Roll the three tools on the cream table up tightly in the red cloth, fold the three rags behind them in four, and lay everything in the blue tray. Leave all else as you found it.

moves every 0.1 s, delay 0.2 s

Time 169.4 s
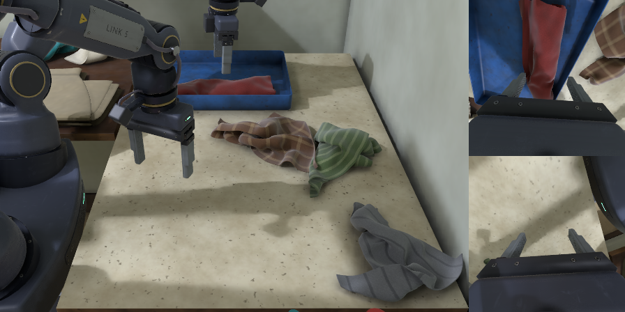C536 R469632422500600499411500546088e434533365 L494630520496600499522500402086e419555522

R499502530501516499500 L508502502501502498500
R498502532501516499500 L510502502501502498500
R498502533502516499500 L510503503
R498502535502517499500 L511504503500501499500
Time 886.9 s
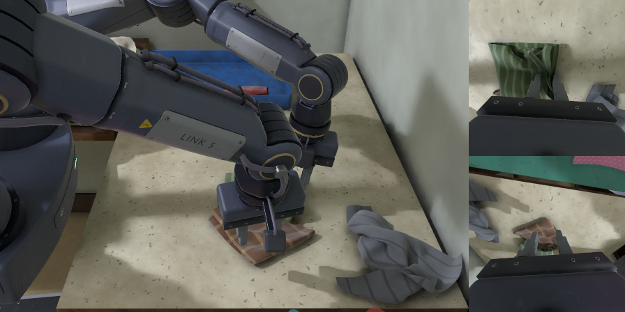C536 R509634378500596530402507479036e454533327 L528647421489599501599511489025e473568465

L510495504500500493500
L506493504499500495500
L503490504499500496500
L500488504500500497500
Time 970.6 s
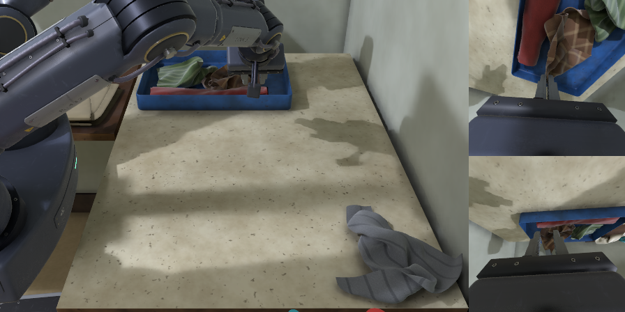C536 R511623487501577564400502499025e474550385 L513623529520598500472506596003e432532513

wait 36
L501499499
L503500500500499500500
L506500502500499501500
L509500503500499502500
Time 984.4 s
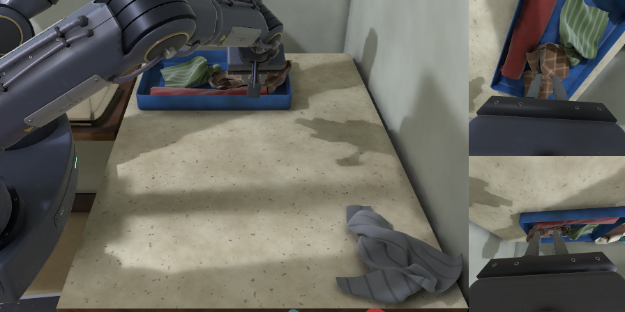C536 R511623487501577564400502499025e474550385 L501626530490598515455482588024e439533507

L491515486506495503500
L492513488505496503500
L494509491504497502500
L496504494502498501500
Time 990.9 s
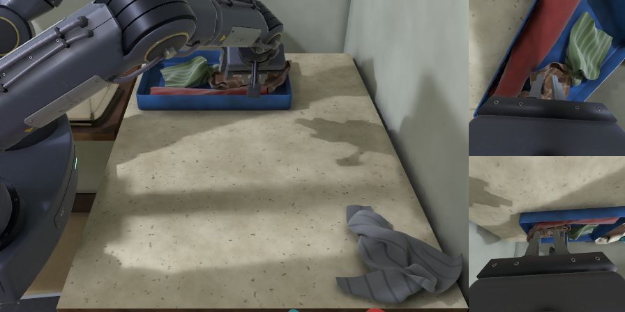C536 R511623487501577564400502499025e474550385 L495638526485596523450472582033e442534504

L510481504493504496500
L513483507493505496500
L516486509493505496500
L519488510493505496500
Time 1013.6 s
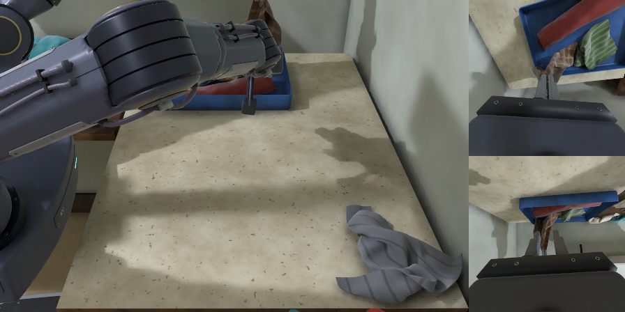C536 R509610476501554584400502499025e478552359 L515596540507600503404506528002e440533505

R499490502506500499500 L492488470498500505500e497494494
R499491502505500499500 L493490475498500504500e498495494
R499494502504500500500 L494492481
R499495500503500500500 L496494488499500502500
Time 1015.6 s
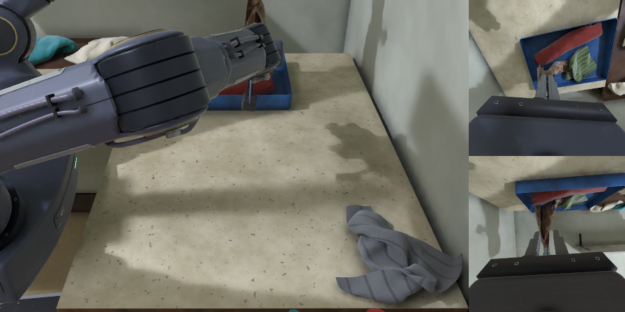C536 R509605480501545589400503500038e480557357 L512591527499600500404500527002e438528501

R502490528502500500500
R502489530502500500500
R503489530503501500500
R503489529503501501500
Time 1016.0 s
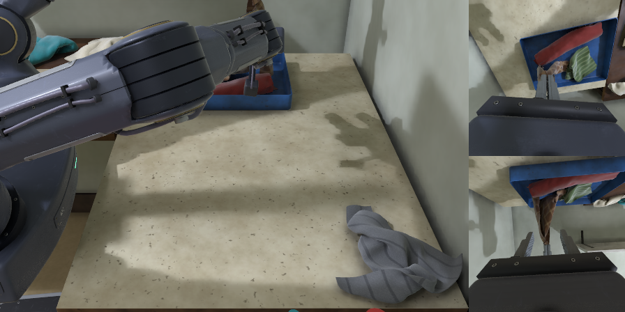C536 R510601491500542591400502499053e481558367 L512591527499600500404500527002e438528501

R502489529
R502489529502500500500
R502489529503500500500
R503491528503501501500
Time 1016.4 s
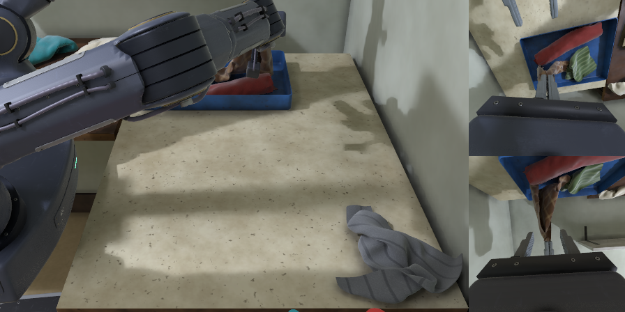C536 R512597504500540592400501500053e480560379 L512591527500600500404500527002e438528501

R502493528
R500498527501501500500
R500502526
R500506525501500500500
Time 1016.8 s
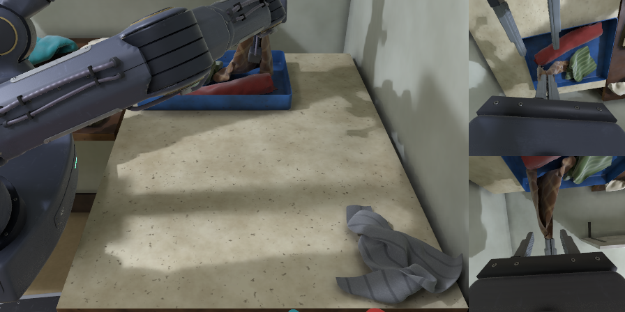C536 R513595516500537593400500500053e478564391 L512591527500600500404500527002e438528501

R500508525
R499508522
R498507519
R499504513
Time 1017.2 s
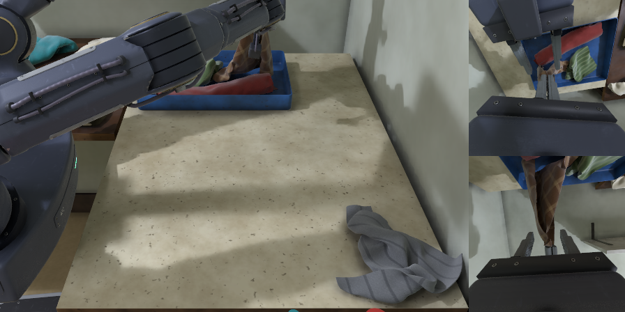C536 R513598527500537593400499500053e475570403 L512591527499600500404500527002e438528501

R499502508
hold
hold
hold
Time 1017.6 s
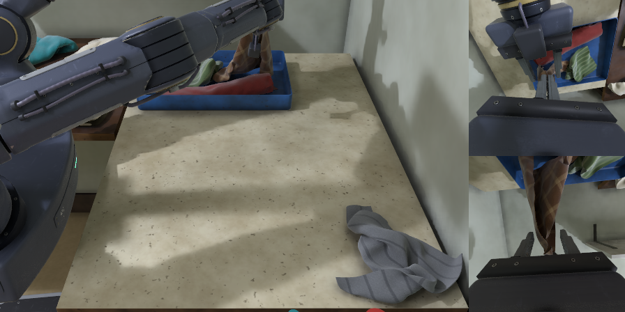C536 R513600531500537593400500500053e472573409 L512591527499600500404500527002e438528501

R499499499500500500494
hold
hold
R499499498500500499494
hold
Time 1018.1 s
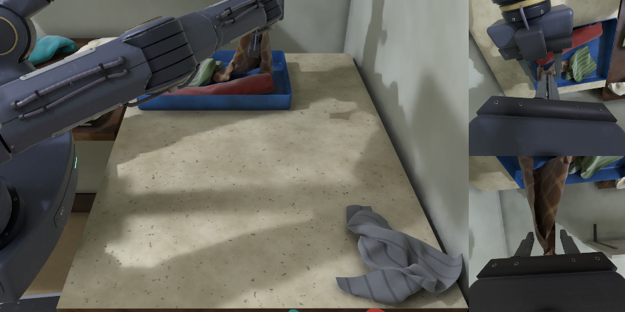C536 R513600531500537593400500500047e472573409 L512591527499600500404500527002e438528501

R499499498500500500494
hold
R499499499501500500494
hold
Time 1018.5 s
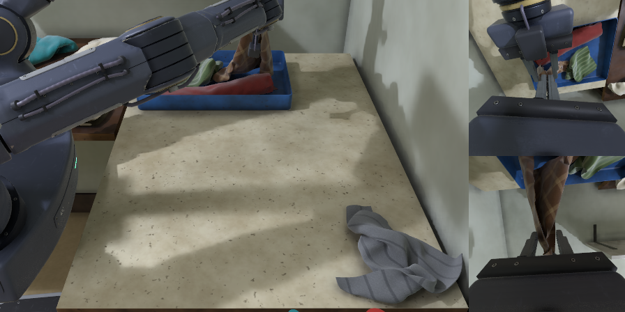C536 R513600531500537593400500500037e472573409 L512591527499600500404500527002e438528501

R499499498500500500494
hold
R498498499500500500494
hold
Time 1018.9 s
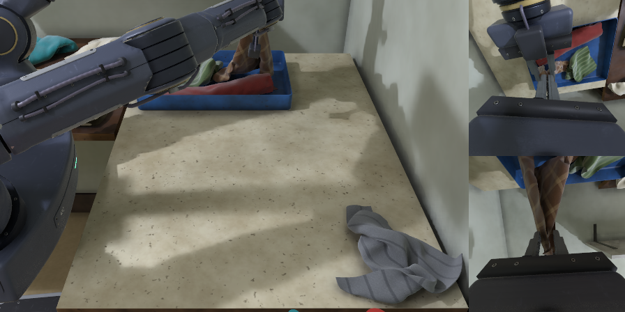C536 R513600531500537593400500500025e473573409 L512591527499600500404500527002e438528501

R499499499500500500494
hold
R499499498500500500495
hold
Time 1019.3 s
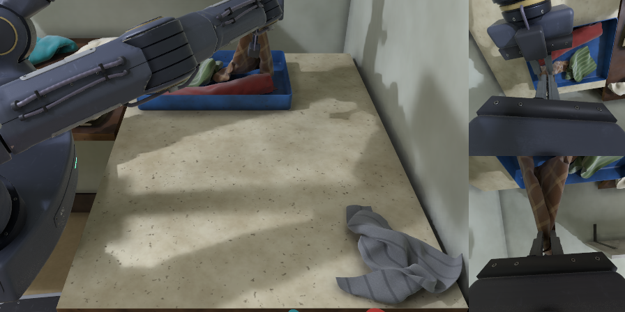C536 R513600531500537593400500500013e472573409 L512591527499600500404500527002e438528501

R499499498500501500497
R499499499
R499499499500500500497
hold
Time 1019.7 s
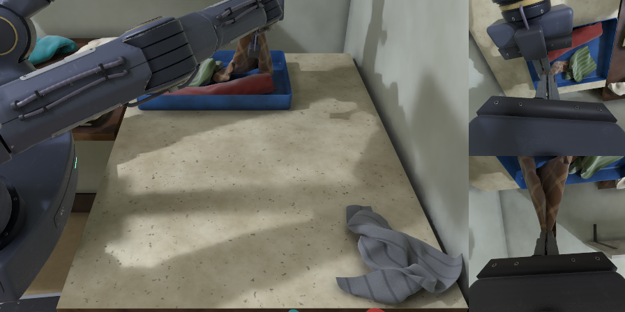C536 R513600531501537593400500501002e472573409 L512591527499600500404500527002e438528501

hold
R498498498501500500504
hold
hold
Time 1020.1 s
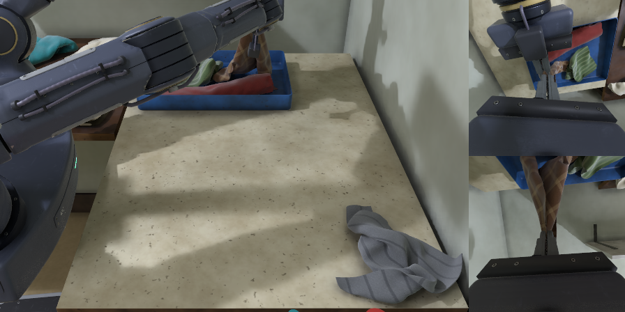C536 R513600531500537593400500500002e473573409 L512591527499600500404500527002e438528501

R499499499
hold
hold
hold
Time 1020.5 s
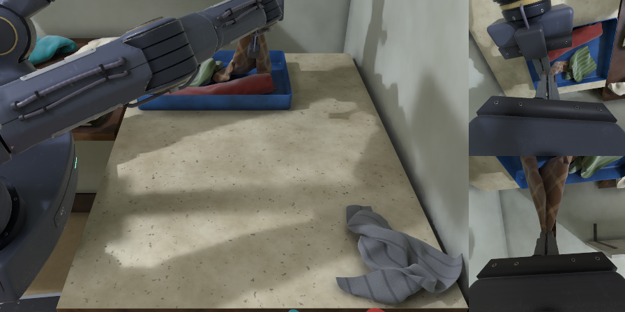C536 R513600531500536593400500500002e473573409 L512591527499600500404500527002e438528501

hold
L499499499500500500518
hold
hold
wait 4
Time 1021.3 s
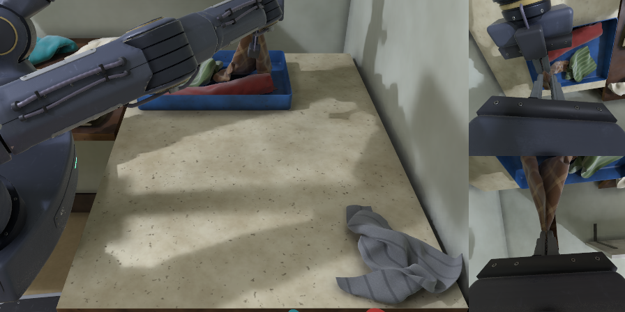C536 R513600531500536593400500500002e473573409 L512591527499600500404500527020e438528501

hold
hold
hold
hold
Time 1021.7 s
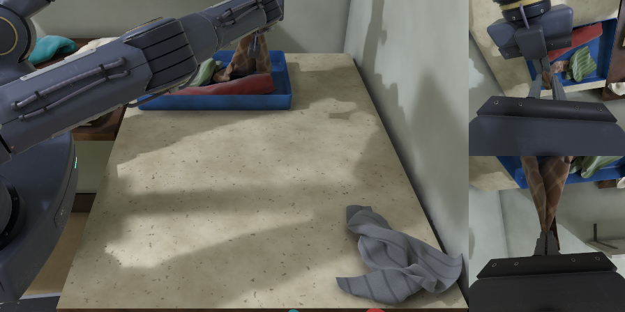C536 R513600531500536593400500500002e473573409 L512591527499600500404499527020e438528501

L498496499500500499526
L498493499
R499498498500500499500 L498488499
R499498497 L498484500
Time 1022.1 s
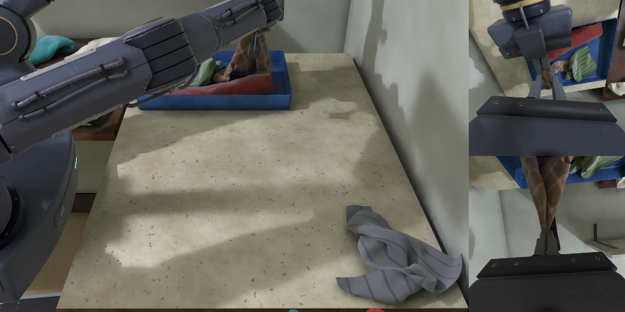C536 R513600531500536593400500500002e473573409 L512590527500600500404500527020e437528501

R500498495 L495482502501501500500
R500498493499500500500 L492484503501503500500
R501498490498500500500 L488488505500506500500
R501498487498500500500 L485494507500509500500
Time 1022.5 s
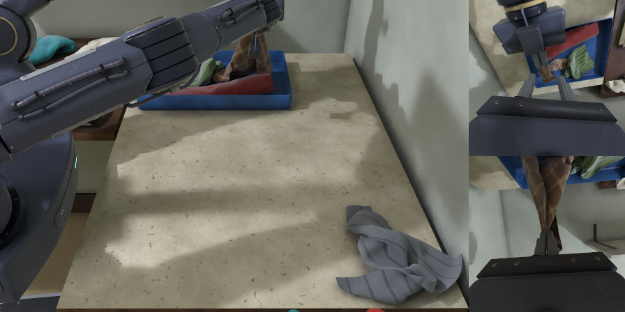C536 R514600530501537593400500500002e473572407 L510584528500600500404500529046e436527501

R502499485497500500500 L481500508500512500500
R503498483497500500500 L479503509500514500500
R502498483496500500500 L479505510500514500500
R503499482496500500500 L478506509500514500500
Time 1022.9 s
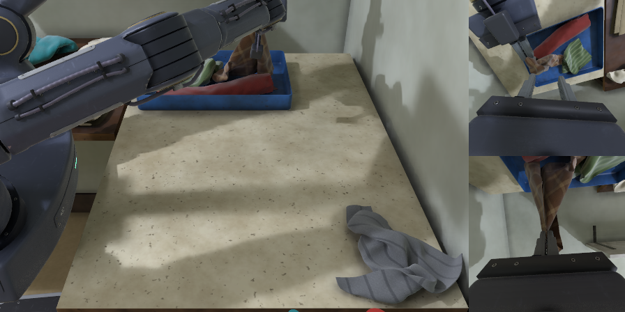C536 R515600524501540592400500500002e475569403 L503583532500600500410500544046e430524503

R502499483497500500500 L479507508500513500500
R503499484497500500500 L479508507500514500500
R503500486497500500500 L480511505500514500500
R502500487497500500500 L481514503501514500500
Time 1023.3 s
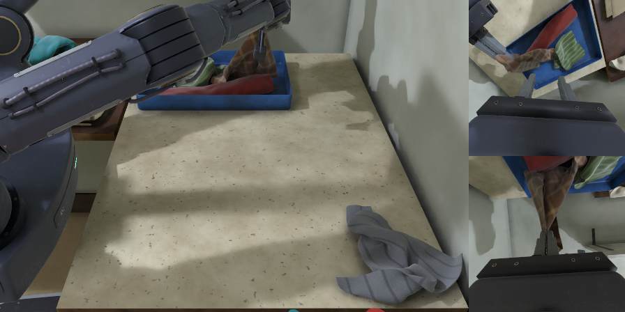C536 R516600518501545589400500501002e476565398 L495586536500600500421500561046e423521504

R501501487 L481518500501514500500
R501501488498500500500 L481519499500514500500
R502502488498500500500 L481519499500514500500
R502502489498500500500 L482519499500514500500
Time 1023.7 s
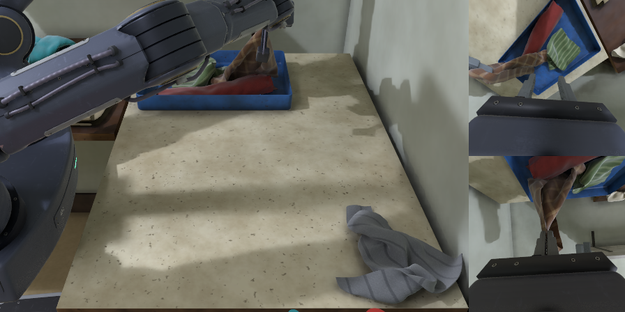C536 R517600513501548588400500501002e477563394 L488594537500600500434500576046e417519505

R502502488498500500500 L482520499500514500500
R501501488498500500500 L482520499500513500500
R502501488498500500500 L482520499500514500500
R502502489498500500500 L482519499500514500500
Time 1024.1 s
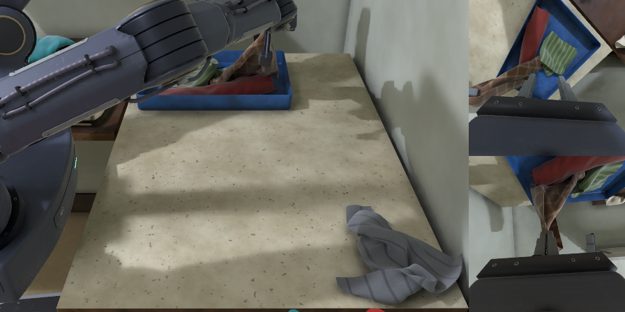C536 R518602508501551586400500501002e478561391 L480603537500600500452500588046e413518506

R502502489498500500500 L481520499500514500500
R501501489498500499500 L482519499500513500500
R501500489 L484517499500512500500
R501500490499500500500 L486515499501511500500
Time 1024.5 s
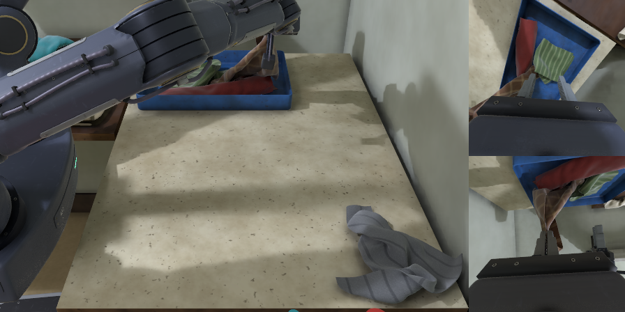C536 R519603505501553585400500501002e478560389 L474611537500600500469500595046e410517506

R501501493 L490510499501508500500
R500500495499500500500 L493506499500505500500
L496502499
hold
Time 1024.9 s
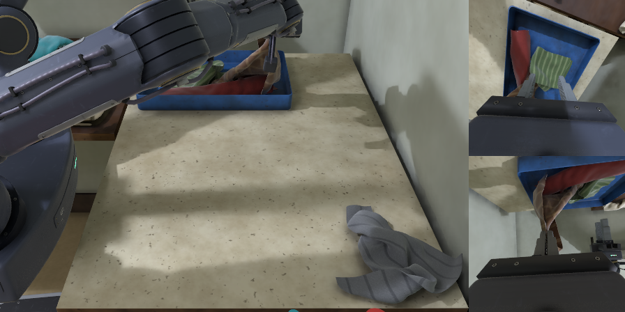C536 R520603502501554584400500501002e478559387 L469616537500600500480500598046e408517507

L499499499
R499499499
hold
hold
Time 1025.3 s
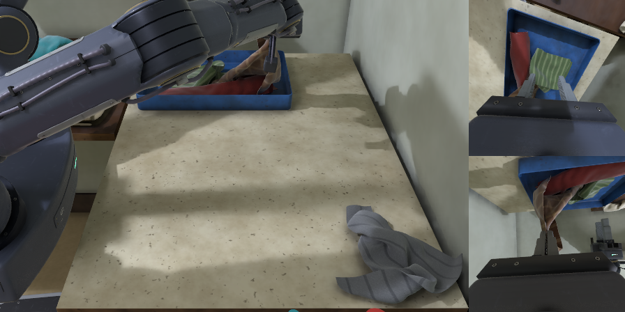C536 R520603502501554584400500501002e478559387 L469616537500600500481500598046e408517507

hold
hold
hold
hold
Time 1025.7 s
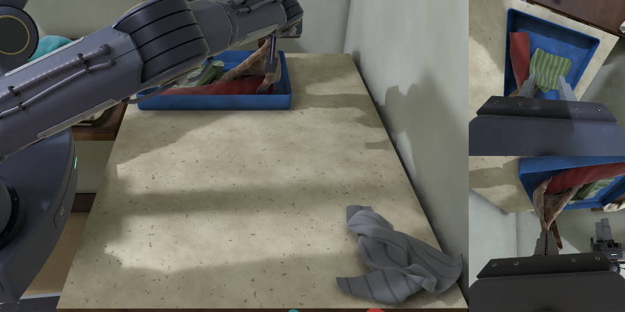C536 R520603502501554584400500501002e478559387 L469616537500600500481500598046e408517507

hold
hold
hold
hold
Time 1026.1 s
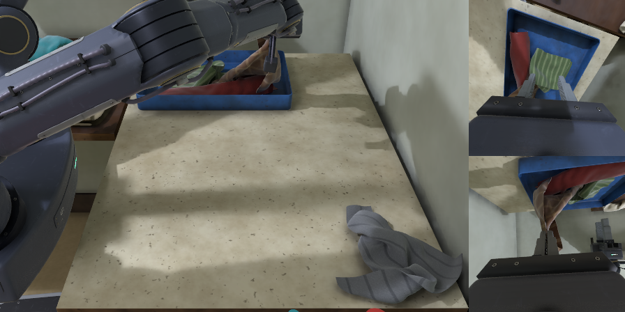C536 R520603502501554584400500501002e478559387 L469616537500600500481500598046e408517507

R499499500 L500502499
R498499501 L500505498500501500500
R497500503 L500511498500503500500
R497500505 L500516497500504500500
R497501507 L501522496500505500500
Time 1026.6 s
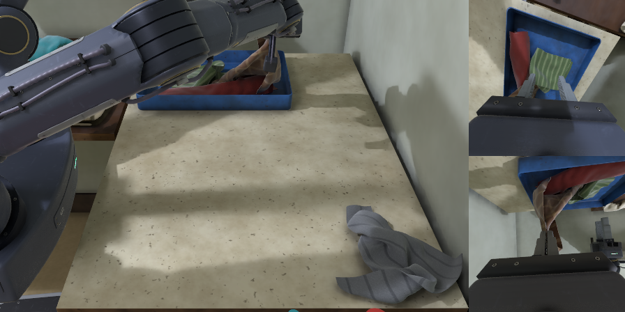C536 R520603502501554584400500501002e478559387 L469618537500600500482500598046e409518507

R497501507 L502525496501505500500
R496501507 L502526496501505500500
R496500508 L502526496500505500500
R496501509 L501526497500505500500
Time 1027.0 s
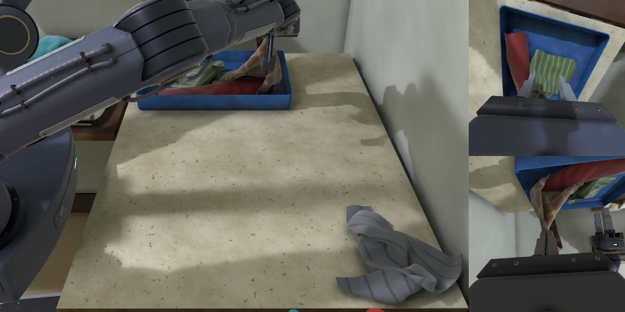C536 R519604506501554584400500501002e477560390 L470627536500600500488500599046e414521510

R497501509 L501526497500505500500
R496502509 L501526497500505499500
R496501510 L501526497500504499500
R496501509 L500523498500503500500
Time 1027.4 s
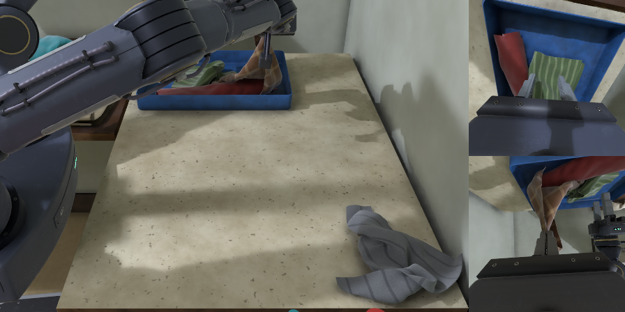C536 R518605510501554584400500501002e476561394 L471638535500600500496500600046e419526514

R496501508 L500519498500502500500
R497501505 L500513499501502500500
R498500503 L500508498
hold
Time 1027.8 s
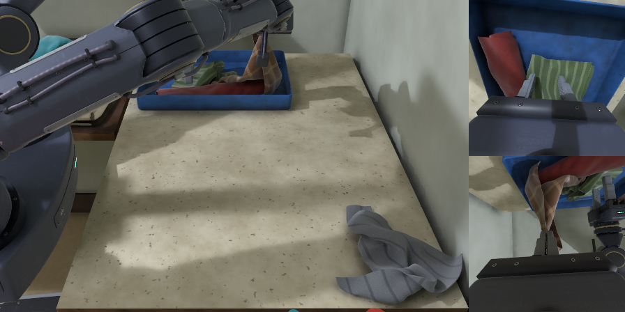C536 R516606514501554584400500501002e475563398 L472648534500600500500500600046e424530516

L499500499
hold
hold
hold
